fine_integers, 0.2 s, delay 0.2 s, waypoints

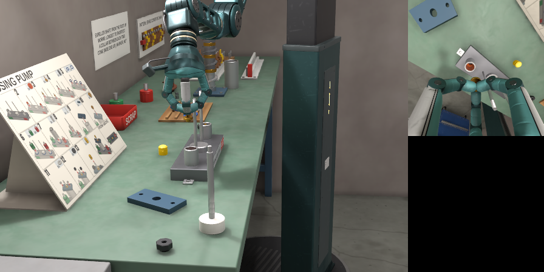R 6 550 151, 2 -7 -100, 48 -87 7, 1, tips 0 -9 135, 8 4 136, -8 5 136. Base. Camera -621 1630 477, 46 -84 -29, -88 -47 -3
585,54998,15062,29693,7610,49,139,0,-852,13550,764,441,13571,-835,482,13580,0,0,0

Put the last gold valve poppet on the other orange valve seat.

-396,55717,9569,30446,7710,14,0,0,-478,13296,184,132,13128,-249,169,13142,-8,0,2
